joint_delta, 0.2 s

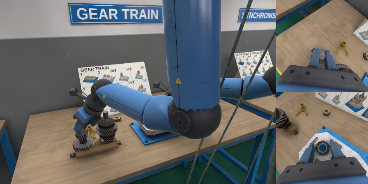R joints -31 -4 87 15 -45 157, 454 59 80, 44 47 -76, 74 -67 0, 52. L joints 20 -16 107 -12 -55 -161, 426 384 119, 49 36 -80, 59 -81 0, 22. Torso joints 845. Base. Camera -225 417 493, 86 -37 -35, -40 -92 -1

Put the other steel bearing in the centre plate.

R501501494504506494490 L499500499497501502478 B500500500
